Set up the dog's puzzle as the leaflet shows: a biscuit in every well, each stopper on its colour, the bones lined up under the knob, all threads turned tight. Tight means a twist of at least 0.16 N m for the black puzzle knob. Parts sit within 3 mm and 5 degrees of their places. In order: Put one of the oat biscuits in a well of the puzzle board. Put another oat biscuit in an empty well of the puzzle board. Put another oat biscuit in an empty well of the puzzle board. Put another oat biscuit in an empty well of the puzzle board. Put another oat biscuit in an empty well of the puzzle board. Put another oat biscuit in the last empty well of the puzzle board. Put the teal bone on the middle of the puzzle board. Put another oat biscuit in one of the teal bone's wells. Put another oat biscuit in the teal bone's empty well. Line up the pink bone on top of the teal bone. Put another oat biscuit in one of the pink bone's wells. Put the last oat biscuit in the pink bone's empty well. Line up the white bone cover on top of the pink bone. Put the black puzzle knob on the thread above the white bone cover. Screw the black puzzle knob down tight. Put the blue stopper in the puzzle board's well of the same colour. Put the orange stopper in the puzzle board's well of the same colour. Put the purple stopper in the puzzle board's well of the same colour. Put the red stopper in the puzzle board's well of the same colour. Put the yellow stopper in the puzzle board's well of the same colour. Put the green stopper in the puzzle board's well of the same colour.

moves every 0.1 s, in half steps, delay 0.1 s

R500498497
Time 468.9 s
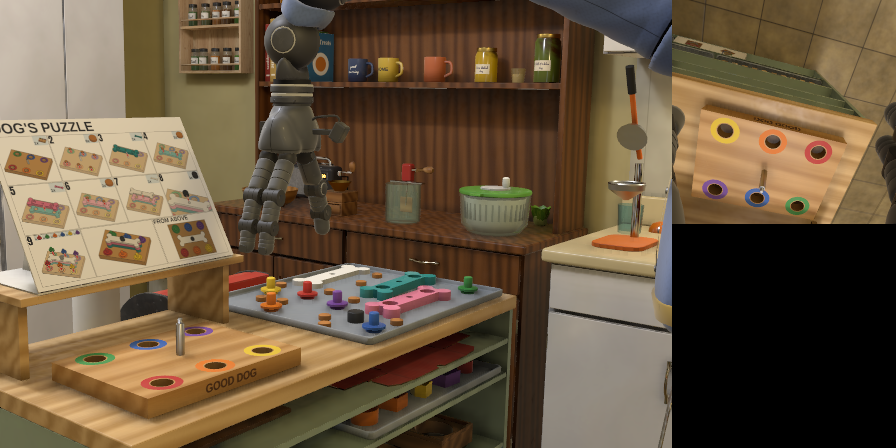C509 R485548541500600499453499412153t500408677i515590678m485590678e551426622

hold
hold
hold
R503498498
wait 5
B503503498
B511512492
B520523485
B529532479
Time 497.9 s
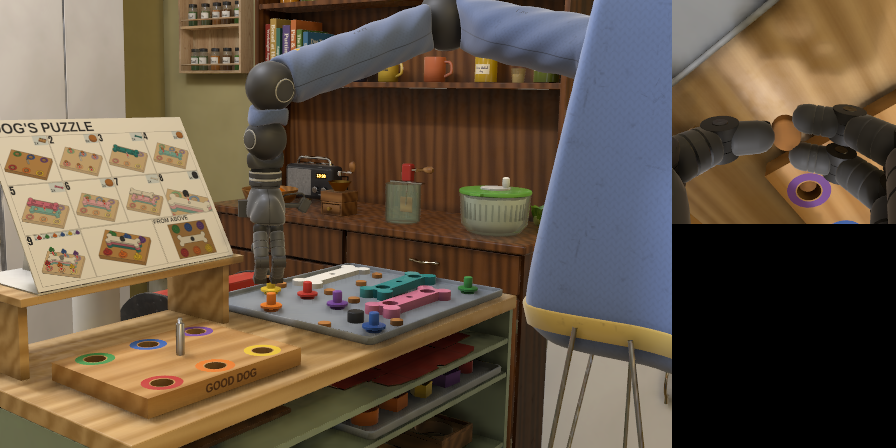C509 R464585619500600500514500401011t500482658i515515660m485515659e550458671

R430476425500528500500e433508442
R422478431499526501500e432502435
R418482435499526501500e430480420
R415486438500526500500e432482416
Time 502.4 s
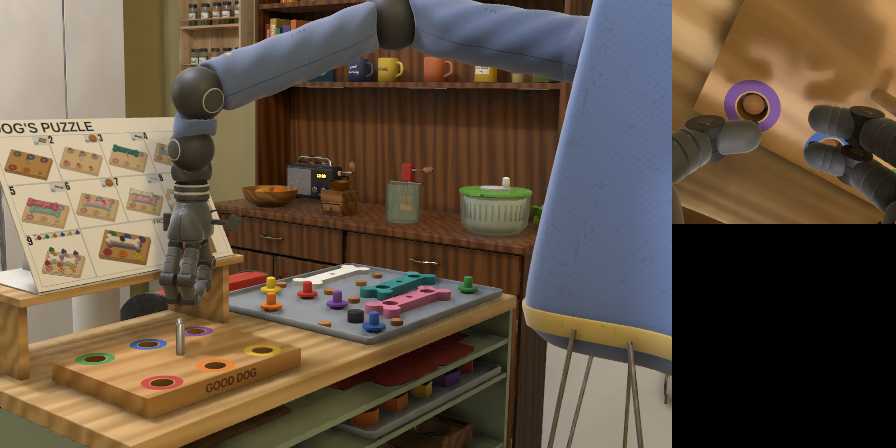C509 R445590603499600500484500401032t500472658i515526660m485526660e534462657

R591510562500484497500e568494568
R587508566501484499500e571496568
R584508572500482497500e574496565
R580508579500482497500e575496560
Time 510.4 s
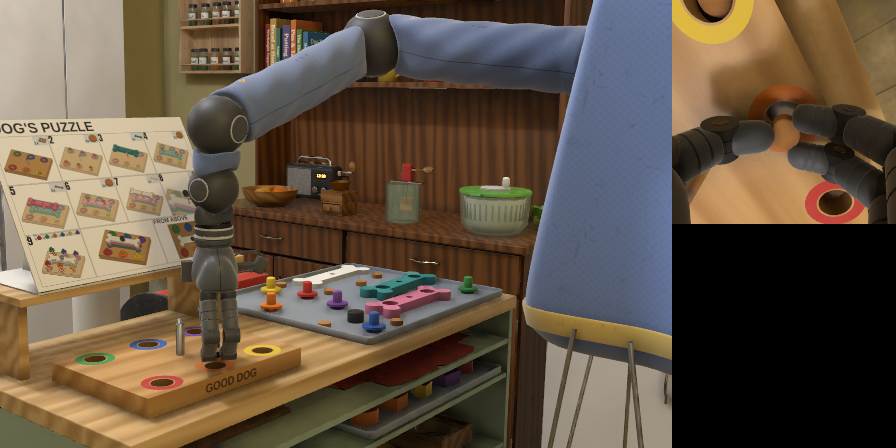C509 R454602561500600500530500405010t500482658i515515660m485514660e518475639

R503518497
R503514497
hold
hold
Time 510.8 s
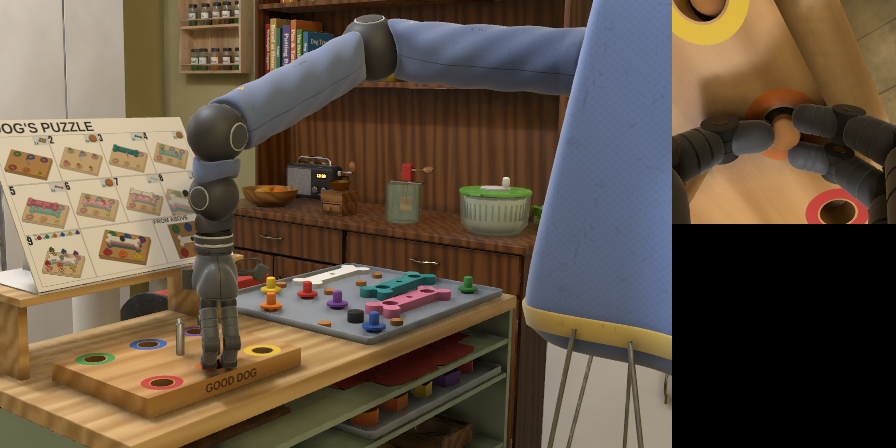C509 R455605561500600500530500405010t500482658i515515660m485514660e518477639

hold
Rt500502500i500498499m500498499
R499498499501498499500t500499500i500499500m500499500
Rt500498500i500502500m500502500
R500498497t500497500i500503500m500503500
Rt500497500i500504500m500505500
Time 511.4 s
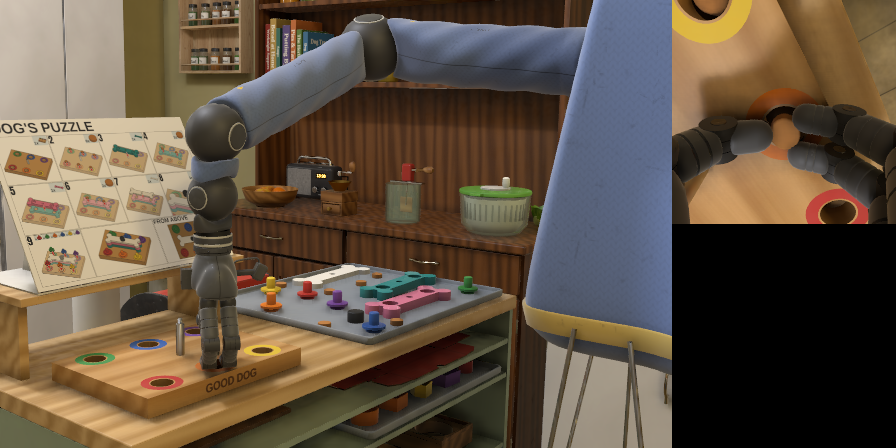C509 R454605561500600500531500405013t500479659i515516660m485515660e517477639

Rt500493500i500509500m500510500
Ri500509500m500510500
hold
hold
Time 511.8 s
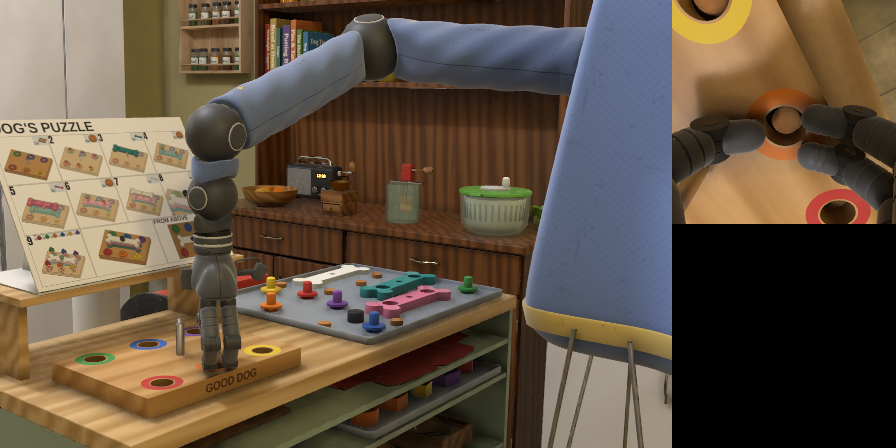C509 R455605561500600500531500405029t500473659i515525660m485524660e517477639

hold
R506478508
R511462525
R522470558
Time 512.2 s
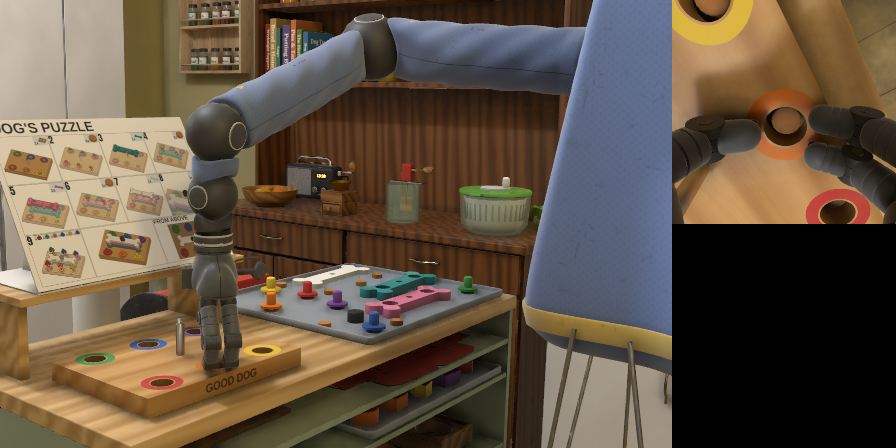C509 R456601564500600500531500405032t500472659i515526660m485526660e519474641

R533488586e551486570
R537494602e561488580
R537494602500502500500e564492577
R537498602e565492573
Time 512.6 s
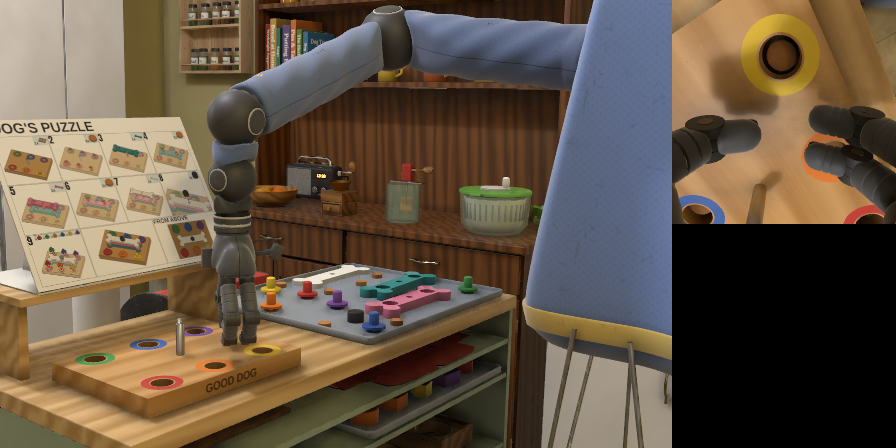C509 R463599585500600500531500405032t500472659i515527660m485526660e532471657

R539498600e565494568
R537494599e565492562
R539496600e568496562
R536496600e570494558
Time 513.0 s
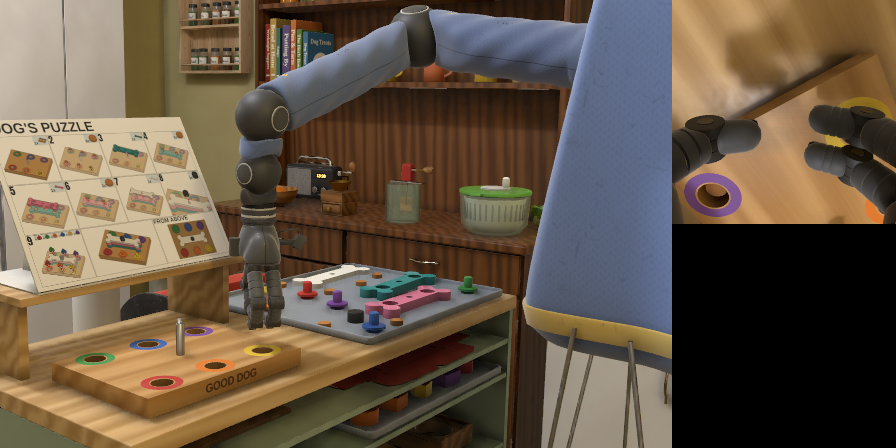C509 R471599607500600500530500405032t500472659i515527660m485526660e547469672

R536496600e567498552
R536496600e572496552
R536494600e571496548
R539496600e570500543
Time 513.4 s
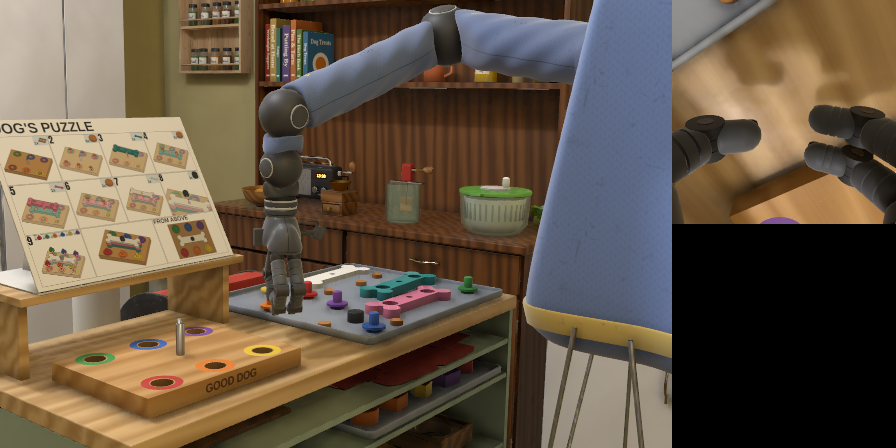C509 R478599627500600500530500405032t500472659i515527660m485526660e562468683

R537496599500502500500e568498539
R536496600e568498536
R536494600e568498534
R537496602
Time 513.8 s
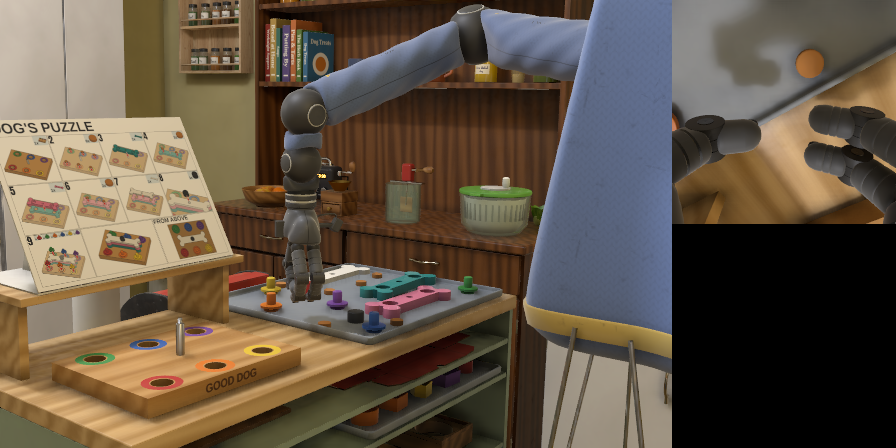C509 R486599649500600499530500405032t500472659i515527660m485526660e578466691

R536496600
R536494600
R537494602e554498520
R537496599e547496515
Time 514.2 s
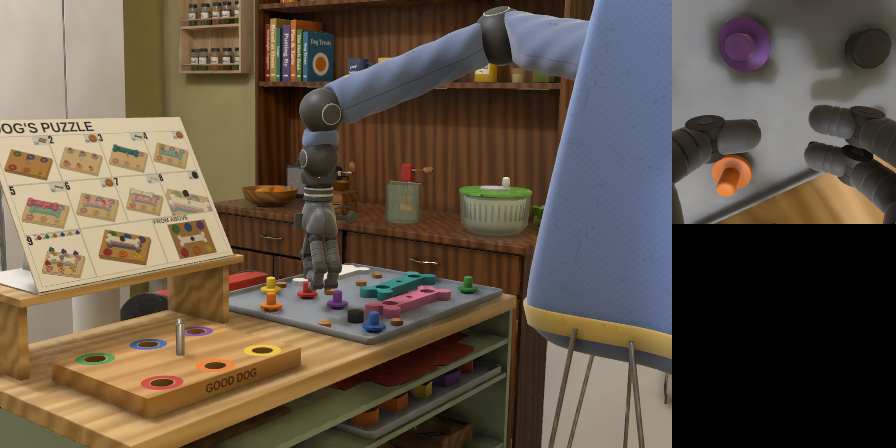C509 R494598672500600499530499405032t500472659i515527660m485526660e592466697

R536494600
R539496600501502499500
R537494599
R536496600e535504510
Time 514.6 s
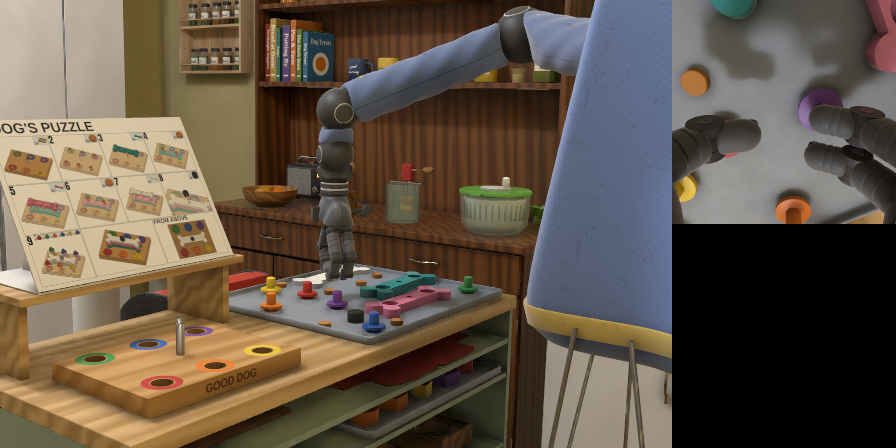C509 R502598694500600499529499404032t500472659i515527660m485526660e602467700

R536496600e534502508
R534494599e530504507
R536494597e523504506
R536496595503502500500e517510506
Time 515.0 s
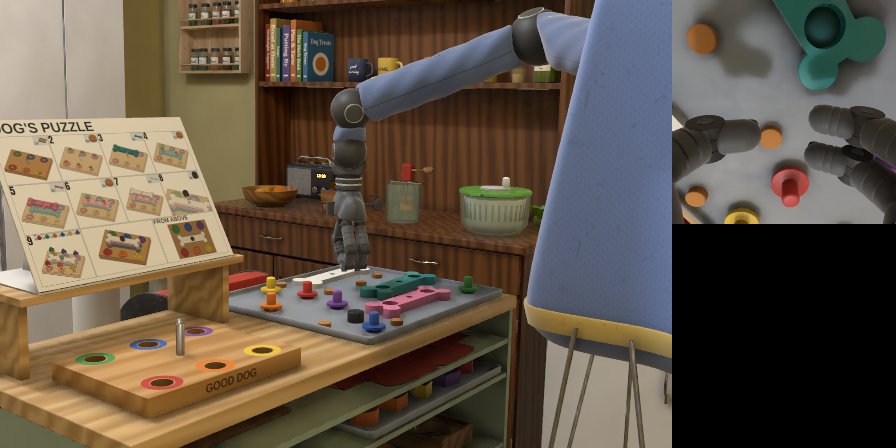C509 R511598719500600499529499404032t500472659i515527660m485526660e609467701

R530498586e513512504
R523510562e506530506
R514518537e504542507
R507514513
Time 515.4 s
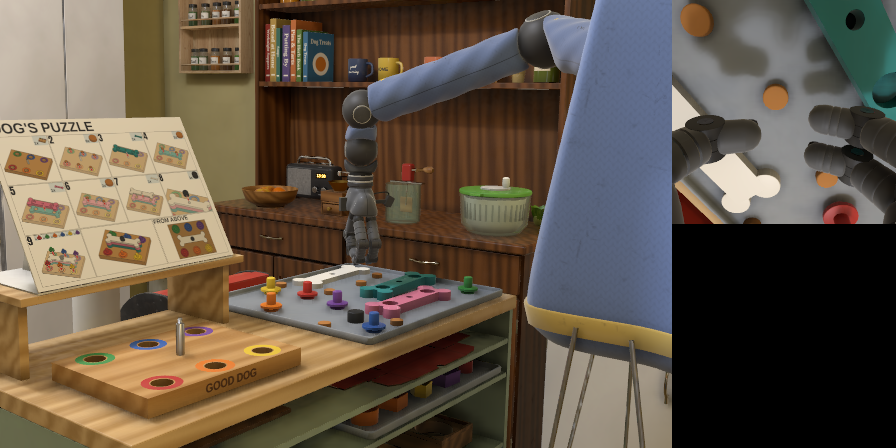C509 R516600733500600500528500404032t500472659i515527660m485526660e612471703

hold
hold
hold
hold
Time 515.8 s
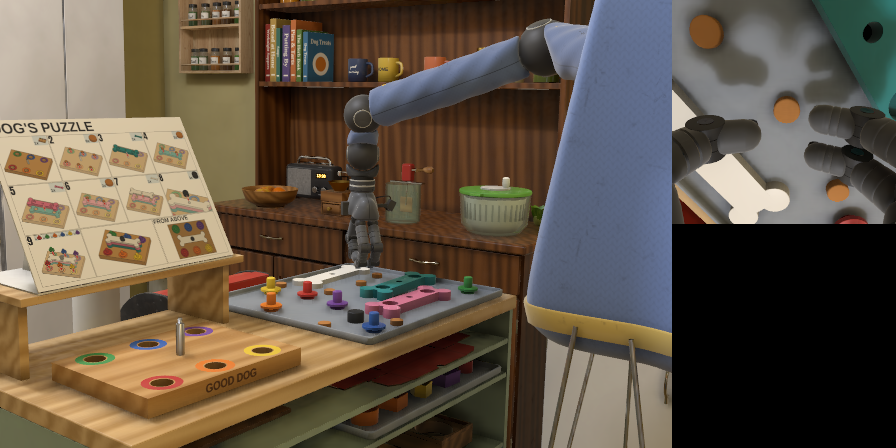C509 R516601734500600500528500404032t500472659i515527660m485526660e613472703

hold
R501514499
R501530499
R501540496
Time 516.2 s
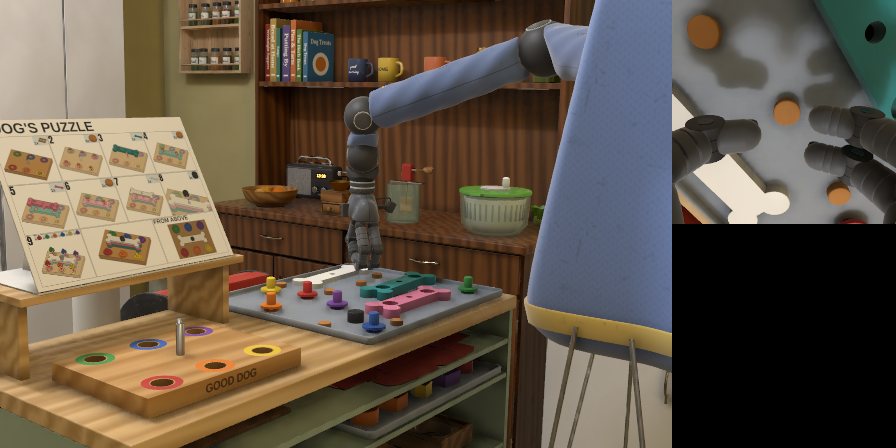C509 R516605735500600500528500404032t500472659i515527660m485526660e612474703

R500538497
R500532497
R503524497t500506500i500496500m500496500
R500512497t500507500i500495500m500495500
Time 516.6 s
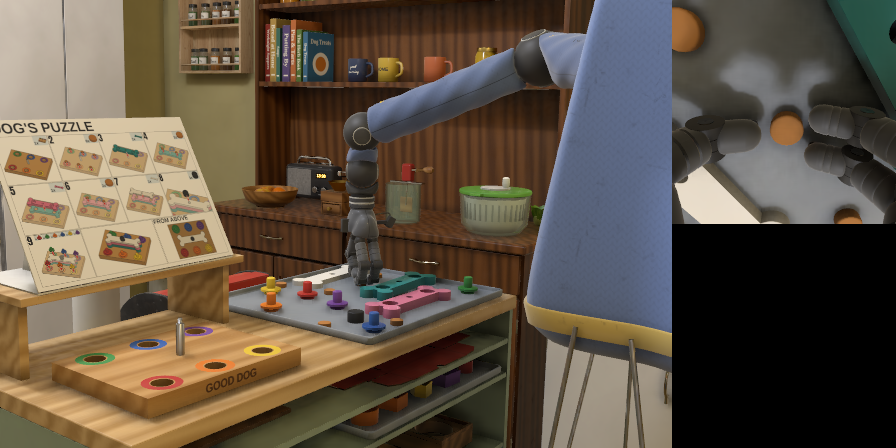C509 R516612734501600500528500404031t500473659i515526660m485526660e610478703

R500504497i500495500m500495500
Ri500495500m500495500
Rt500502500i500495500m500495500
Ri500495500m500495500
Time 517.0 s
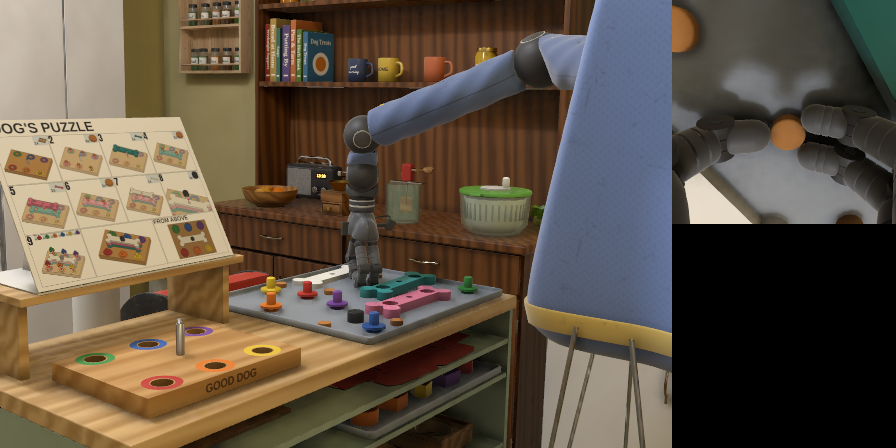C509 R516613735500600500528500404017t500479659i515519660m485519660e610479703

Rt500503500i500495500m500495500
Rt500499500i500501500m500501500
Rt500500499i500500499m500500499
Rt500502498i500499499m500498499
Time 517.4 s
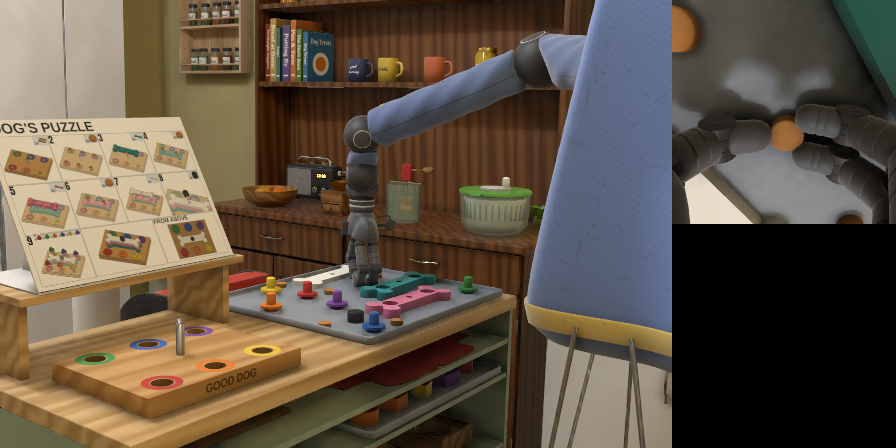C509 R516613735500600500528500404016t500479658i515518660m485518659e610479703

Rt500504498i500497499m500497499
hold
Ri500497499m500497499
R503494497t500503499i500497499m500496499
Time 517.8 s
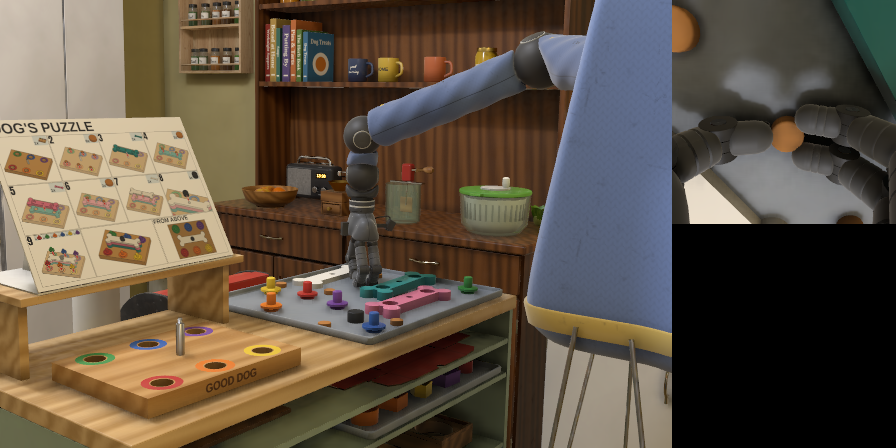C509 R516613734500600500528500404014t500481657i515517659m485517659e610479703

R501472496
R500448489
R497436466t500504499i500497499
R497438438e513470499
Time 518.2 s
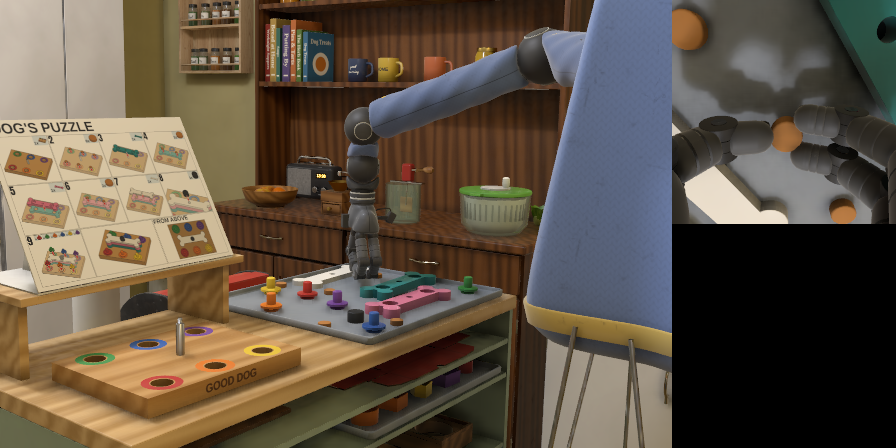C509 R516603730500600501528501404012t500481658i515516659m485516659e613475703

R495456411e507480499
R494476395e501490499
R491492390e493498499
R490496388e490500499
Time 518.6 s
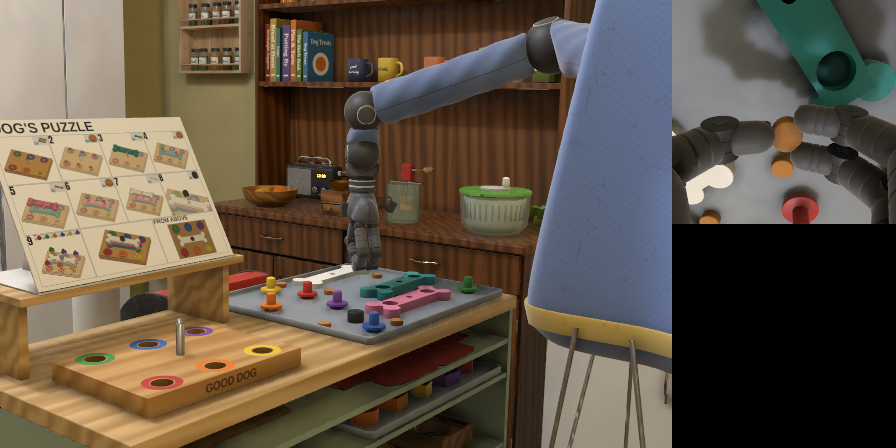C509 R515599711500600501528501404012t500482658i515516659m485516659e615471703

R491498387e484506499
R492498385e480504497
R492498385e476500496
R491496387
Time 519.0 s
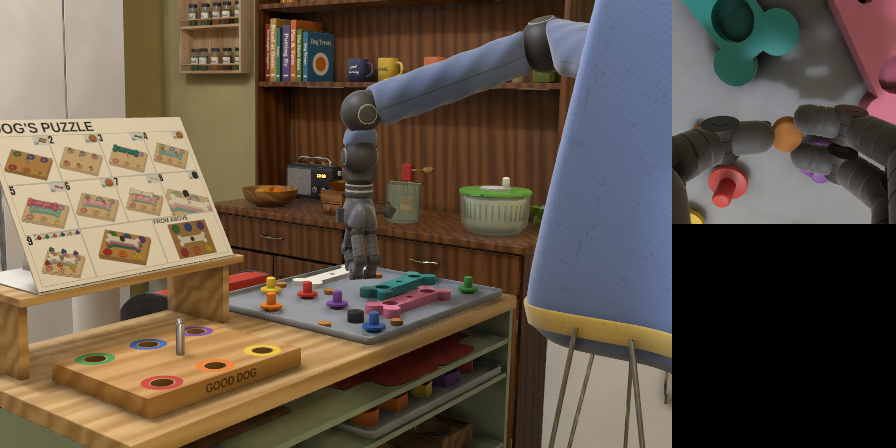C509 R513599687500600501528501404012t500482658i515516659m485516659e611470702

R488496387
R488498387
R485498387i500496499m500496498e448504488
R481498388e442498485
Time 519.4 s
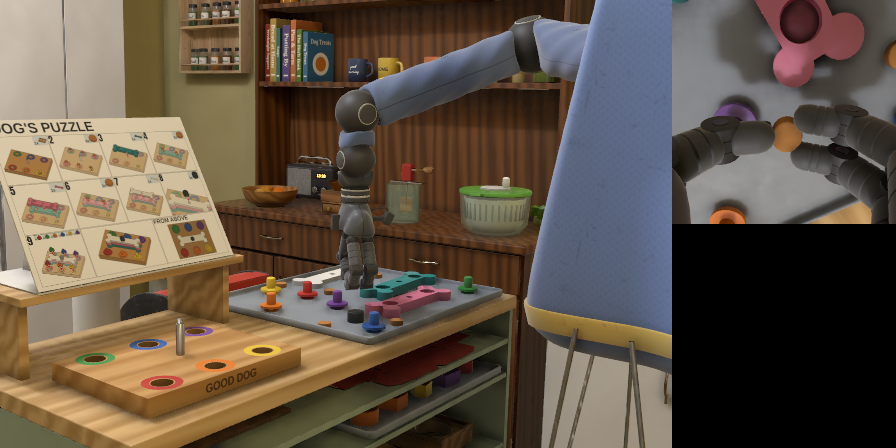C509 R509599660500600501528501404012t500482658i515516659m485516659e601470700

R477498387
R474498390
R470498391
R466496393e419506468
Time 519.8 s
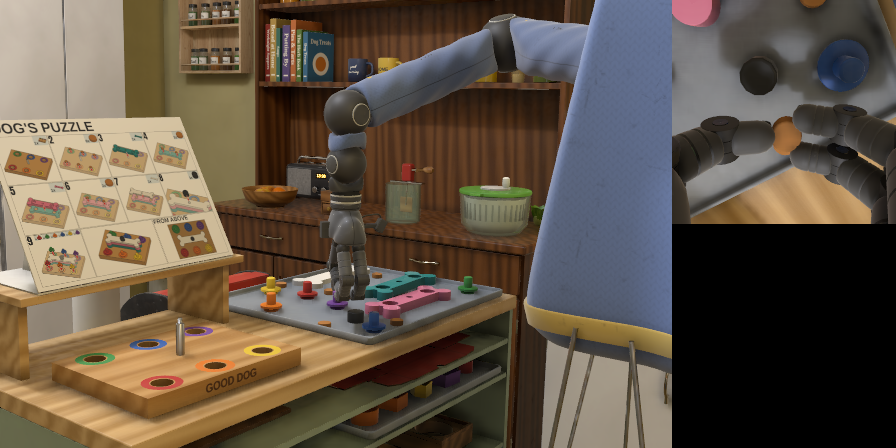C509 R504599640500600501528501404011t500482658i515515660m485516659e586471695

R461496394e419500465
R458496394e418502461
R457498396e415510455
R451498398e413510451
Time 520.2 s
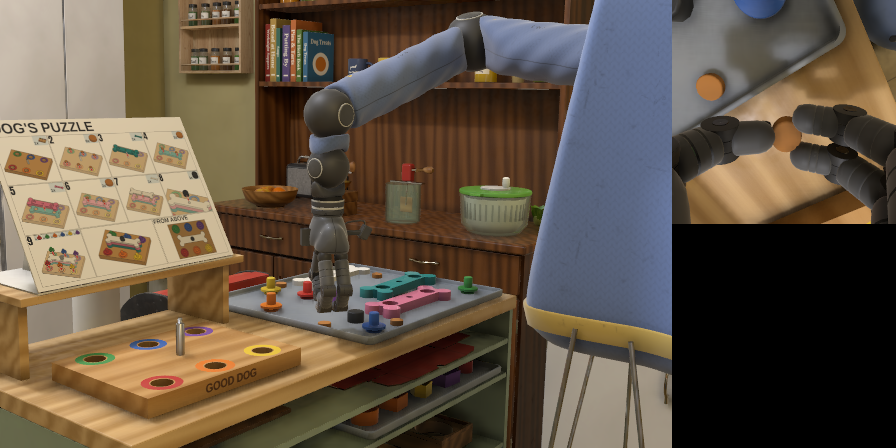C509 R494599615501600500528500404011t500482658i515515660m485516659e566471686

R446498401e416510448
R444496403e418512444
R443498404e418502435
R439496406e415472421
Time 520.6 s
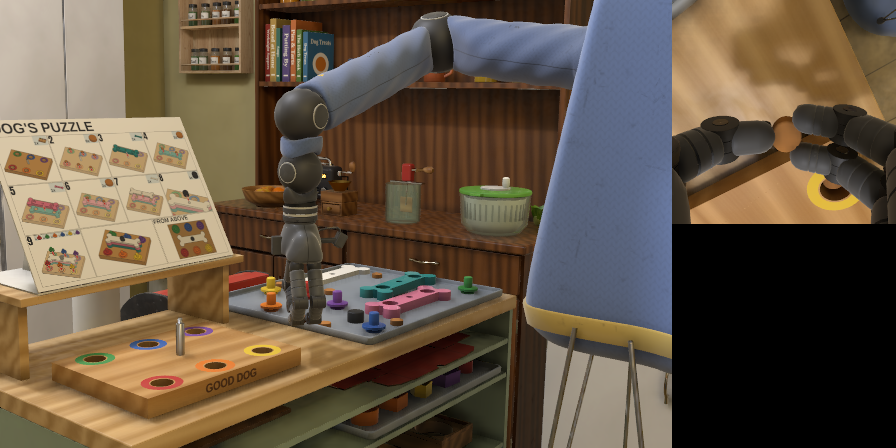C509 R481599594501600500528500404011t500482658i515515660m485516659e547472672

R434498407e419476420
R432496410e427496425
R433498411e433512428
R430496414e436512425
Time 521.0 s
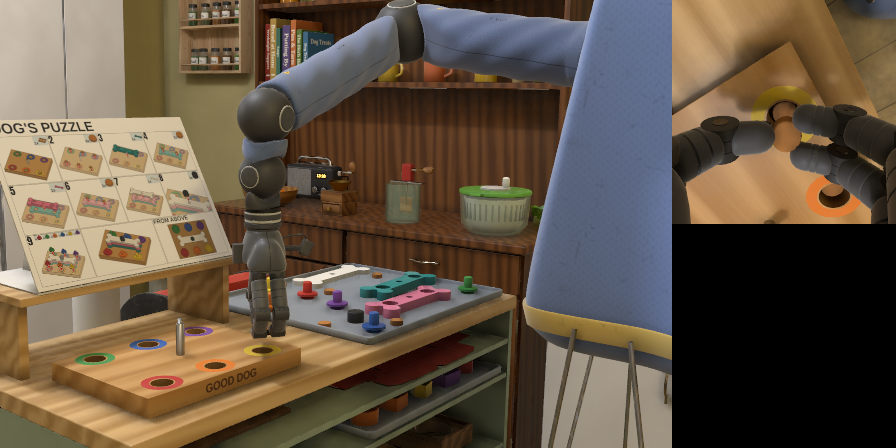C509 R468599577501600500528500404011t500482658i515515660m485516659e530469654

R429498413e436510417
R429498410
R430496408
R432496413
